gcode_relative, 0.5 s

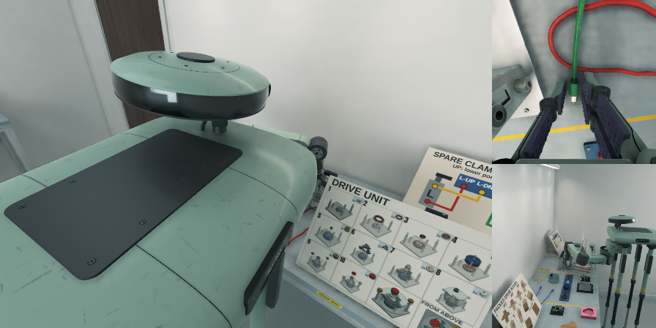R 587 -100 22, 0 0 -100, -95 30 0, 21. Base. Camera -179 -252 681, 72 42 -55, 51 -86 2

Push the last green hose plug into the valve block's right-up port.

G91 G1 X-0.1 Y-1.3 Z-0.7 A0.0 B0.0 C0.0 S6.5
